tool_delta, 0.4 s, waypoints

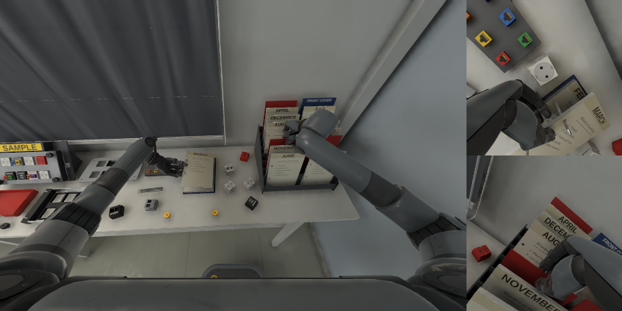R 232 475 476, 0 100 9, -4 -9 100, 4, tips 17 37 124, 24 57 125, 6 58 124, -13 57 121. L -253 655 466, 96 28 6, 28 -96 1, 16, tips 16 -28 124, 25 -61 124, 6 -61 124, -14 -61 120. Base. Head 0 50. Camera 722, 0 77 64, 100 0 0

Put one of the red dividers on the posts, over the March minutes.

R501499499505499500496t501514496i500491497m500495498r500494499 L500488494542498499498t502497498i501499500m500499501r500499501 B500500500
